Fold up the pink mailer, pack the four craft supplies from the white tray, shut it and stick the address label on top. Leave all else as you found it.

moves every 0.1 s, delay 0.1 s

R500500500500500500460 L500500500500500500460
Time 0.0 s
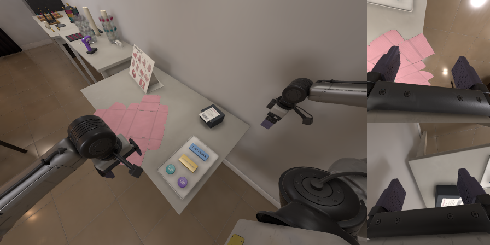C555 R606620340500600500431500428094e649539280 L451605282500600500431500428094e403571217 E455555

R487500498500499500460 L492502501501498500460
R467501495500498500460 L479504502502494501460
R448502492500498500500 L465507504502490501460
R438502490501497501500 L458508505503489501460
R435502490501497501460e487520541 L455509506504488501460
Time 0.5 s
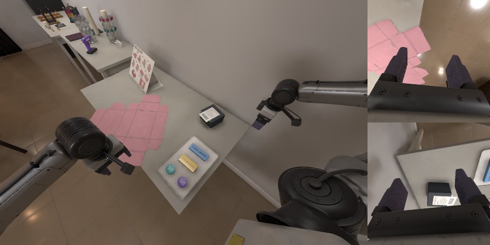C555 R591621338500600500432500426082e647540287 L441607283499600502438501421066e401572214 E455555

R435502490500497501460e484529546 L454510506504487501460
R434502490500497501460e478536551 L454510506504487501460
R433502490501496501460 L453510506504487502460
R434502490501496501460 L453509505504487502466
R435503490501496500460 L454510505504487501500
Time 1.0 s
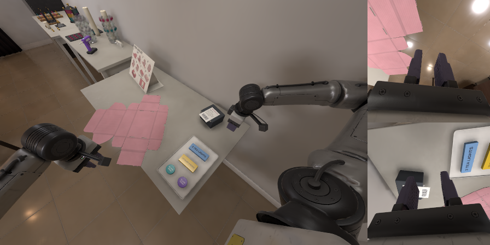C555 R557622332499600502437501422037e637555311 L417612286496600509457506410021e397575205 E455555

R435502489501495500500 L454509505504487501500
R433502489501494501500 L454509506504487502500
R434502490501494501500 L454509506504487502500e499502498
R434502490501492501500 L454510506504487502500e500502499
R434502490502490502500 L454509505504488501500e500501500
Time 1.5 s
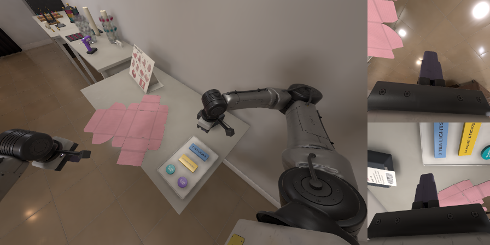C555 R520623326498600504446502416000e601586338 L391618289490599514482512402000e396578201 E455555

R433502490502489502500e426527518 L454509505504488501500
R434503490502488501500e427520513 L453510505504487502500
R434501490503487502500 L454509506504487502500
R434502490503485502500 L455509507504487501500
R434502489503483502500 L456509506504488501500
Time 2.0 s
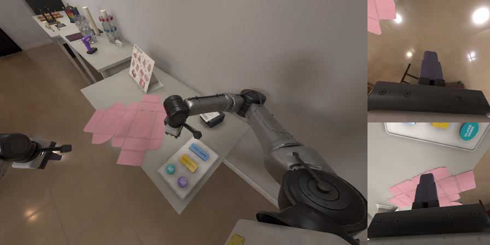C555 R489623321494600507464504407000e571594343 L369622291485597517502518402000e397578203 E455555

R434502490503482502500 L459509505504489502500
R434502490504481503500 L463507505503490502500
R434502490504480503500 L475505504502493501500
R434502490504478503500 L489501503501496501500
R433502490504476503500
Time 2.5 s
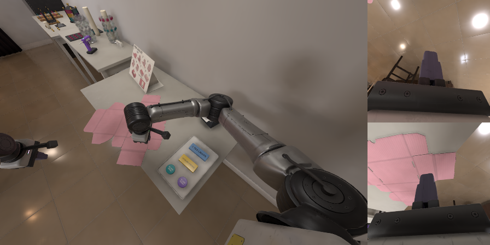C555 R455624315489599510496510401000e538596338 L351626293481596519518522404000e402580213 E455555

R433502490505475504500
R433503491505474504500
R434502491505473504500e453486474
R438502491505474504500
R443501492505476504500
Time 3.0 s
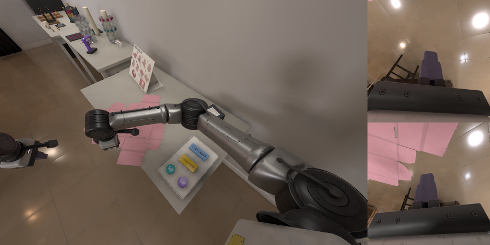C555 R420625309479597510540518410000e511592326 L351626293480596519518523404000e402580214 E455555

R461502495503483503500
R482501498
hold
hold
R501500502500500500500
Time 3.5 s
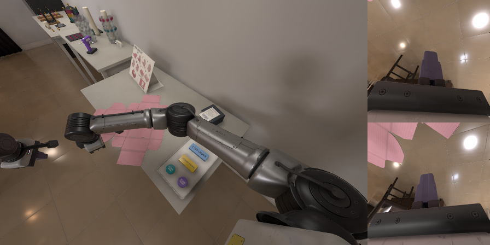C555 R407626307474596509556523420000e499589317 L351626293480596519518523404000e402580214 E455555

L500500500
R500500500
Re501488504
Re499476506
Re499471506
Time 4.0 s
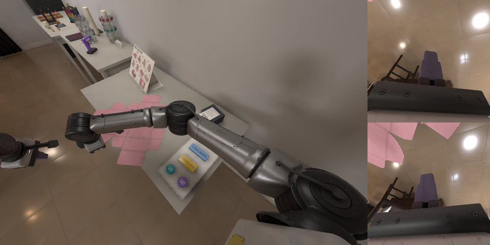C555 R407626307474596509556523420000e499587318 L351626293480596519518523404000e402580214 E455555

R500500501e499471504
Re498472502
Re497470500
Re497471498 Le500501500
Re496471496
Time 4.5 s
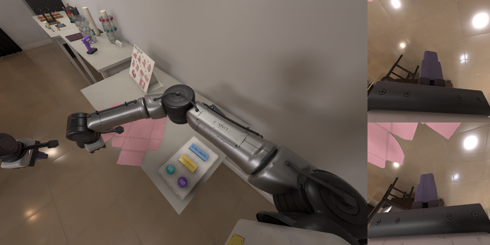C555 R407626307474596509556523420000e498572319 L351626293480596519518523404000e402580214 E455555

Re495473494
Re496478494
hold
hold
hold
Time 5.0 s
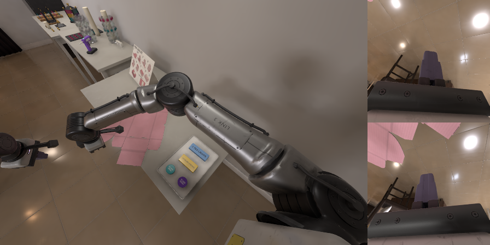C555 R407626307474596509556523420000e497560317 L351626293480596519518523404000e402580214 E455555

B500500499
B500500490
B500499474
B500499456
B500498442
B500498433
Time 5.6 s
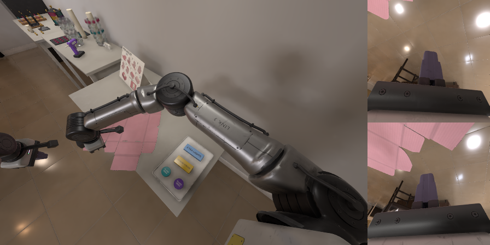C555 R407626307474596509556523420000e494560316 L351626293480596519518523404000e402580211 E455555

B500498430
B500498432
B501498439
B501498452
B500499469
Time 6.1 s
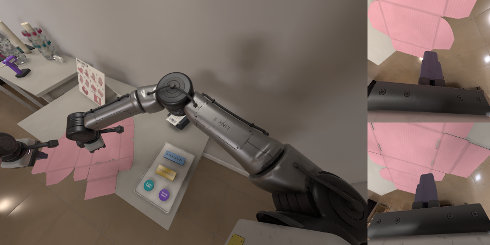C555 R407626307474596509556523420000e494560316 L352626293480596519518523404000e402580211 E455555

B500500486
hold
hold
hold
hold
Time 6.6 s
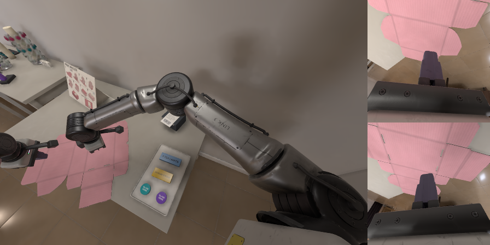C555 R407626307474596509556523420000e497561317 L351626293480596519518523404000e402580214 E455555

hold
R499503500e500503500 L499503500e500503500
R500509500e500509500 L499509500e500509500
R501516499e500516500 L500516499e500516500
R501522499e500520500 L501521499e500520500
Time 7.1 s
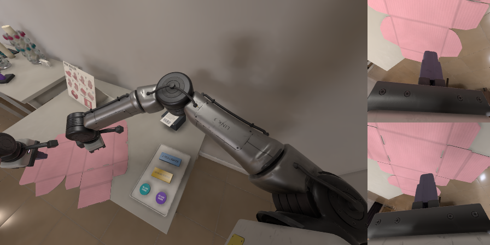C555 R407626307474596509556523420000e497559317 L351626293480596519518523404000e402578214 E455555

R500525500e499523500 L500525500e501522500
R499525500e500524500 L500525500e500523500
R500522500e500522500 L500522500e500522500
R500521500e500521500 L500521500e500521500
R500519500e500520500 L500520500e500520500
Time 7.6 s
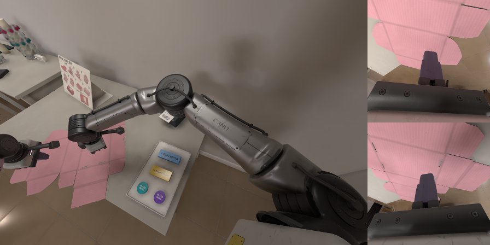C555 R407628307474596509556523420000e496561317 L351628293480596519518523404000e402579214 E455555

R500520500e500520500 L500520500e500520500
R500520500e500519500 L500520500e500520500
R500519500e500519500 L500519500e500520500
R500519500e500520500 L500519500e500520500
R500520500e500520500 L500519500e500520500
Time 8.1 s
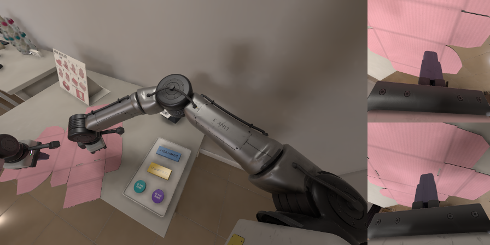C555 R407628307474596509556523420000e496561317 L351628293480596519518523404000e402580214 E455555

R500519500e500519500 L500519500e500519500
R500519500e500519500 L500519500e500518500
R500519500e500519500 L500519500e500519500
R500519500e500519500 L500519500e500519500
R500518500e500518500 L500518500e500518500
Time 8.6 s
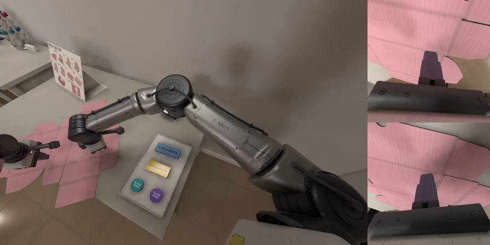C555 R407628307474596509556523420000e496561317 L351628293480596519518523404000e402580214 E455555

R500515500e501516500 L500515500e499516500
R500509500e501512500 L500509500e499512499
hold
hold
hold
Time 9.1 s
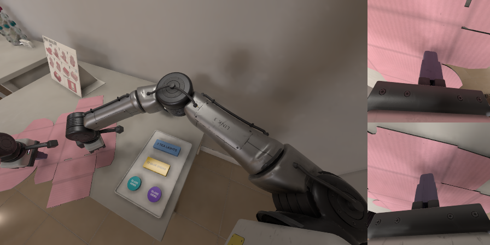C555 R407626307474596509556523420000e496561317 L351626293480596519518523404000e402580214 E455555

hold
hold
E507500
E529500
R500500500 E559500
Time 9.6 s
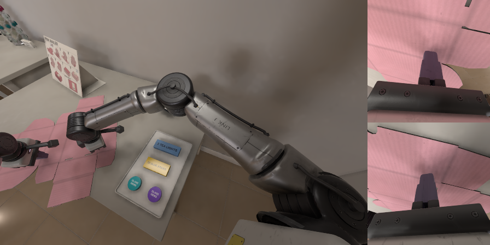C555 R408626308474596510555523419000e498561317 L352626295480596519517523404000e402580215 E455555

E582500
E586500
E565500
hold
hold
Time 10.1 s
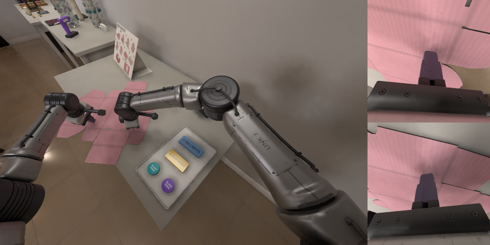C555 R441626337479596518523523405000e529561313 L385626344488596525482523404000e402580252 E476555

hold
hold
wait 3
R500505500 L500505500
R499512499 L500512500
R499517499 L499518499
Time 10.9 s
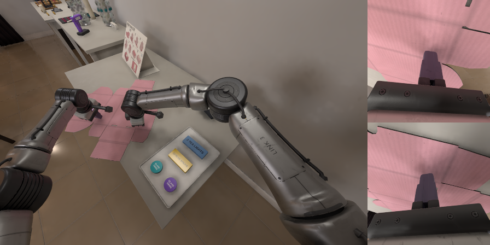C555 R445626339480596519519523405000e531561312 L388626348489596525479523405000e403580255 E478555

R499518499 L499518499
R499516499500499500500 L499514499
R499515499
R499513492 L500511496
R499512481500497501500 L501510491
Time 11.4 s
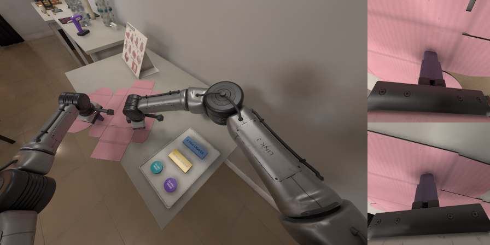C554 R445631338481596519520523405000e530564312 L388631348490596526479523405000e403582255 E478555

R498511467499495501500 L502510486
R498511453498494501500 L504510481500499500500
R498512447498494500500 L506511478499499500500
R497512447498494500500 L508512480
R496512448498493500500 L510513485
